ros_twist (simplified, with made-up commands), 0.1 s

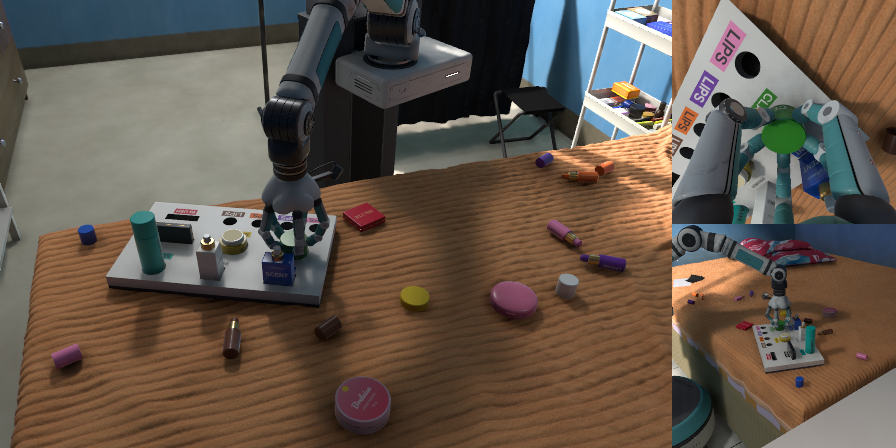R 427 -565 708, -1 1 -100, 54 -84 -1, 44, tips 0 -31 145, 29 -10 145, 18 25 145, -18 24 145, -29 -9 145. Base. Camera 1181 -1045 1398, -64 49 -59, 61 79 1

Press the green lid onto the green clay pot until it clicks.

twist: {linear: {x: 0.000, y: 0.000, z: 0.000}, angular: {x: 0.00, y: 0.00, z: 0.00}}
gripper: {position: 0.046}
thumb: {thumb_x: 0.000, thumb_y: -0.077, thumb_z: 0.035}
index: {index_x: 0.111, index_y: -0.031, index_z: 0.046}
middle: {middle_x: 0.061, middle_y: 0.096, middle_z: 0.046}
ring: {ring_x: -0.061, ring_y: 0.096, ring_z: 0.046}
little: {little_x: -0.111, little_y: -0.031, little_z: 0.046}
cmd_vel: {linear: {x: 0.000, y: 0.000}, angular: {z: 0.00}}
